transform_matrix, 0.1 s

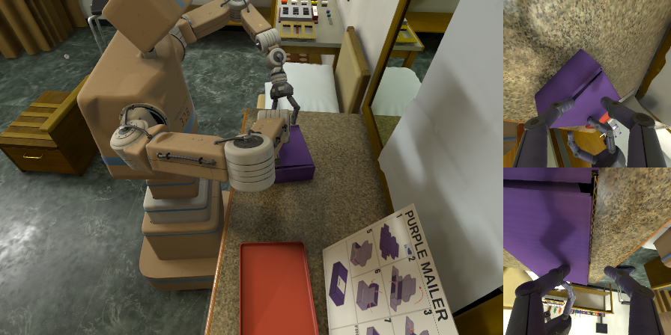R 382 -48 90, 2 59 -80, -99 -7 -8, 52, tips 0 -34 146, 0 34 147. L 455 65 97, 14 -66 -74, 79 -37 49, 39, tips 0 29 146, 0 -27 147. Base. Camera 276 -771 785, 4 66 -75, 100 -6 0
right matrix: 0.103 -0.994 0.024 0.382 -0.801 -0.069 0.595 -0.048 -0.590 -0.080 -0.804 0.090; gripper: 0.052; thumb: 0.000 -0.034 0.146; index: 0.000 0.034 0.147
left matrix: 0.597 0.790 0.141 0.455 0.649 -0.372 -0.663 0.065 -0.471 0.488 -0.735 0.097; gripper: 0.039; thumb: 0.000 0.029 0.146; index: 0.000 -0.027 0.147
base: 0.000 0.000 0.000

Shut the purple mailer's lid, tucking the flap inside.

right matrix: 0.044 -0.997 -0.057 0.374 -0.807 -0.069 0.587 -0.048 -0.590 0.020 -0.808 0.082; gripper: 0.048; thumb: 0.000 -0.031 0.146; index: 0.000 0.035 0.147
left matrix: 0.596 0.791 0.140 0.454 0.650 -0.373 -0.662 0.065 -0.471 0.486 -0.736 0.094; gripper: 0.050; index: 0.000 -0.038 0.149
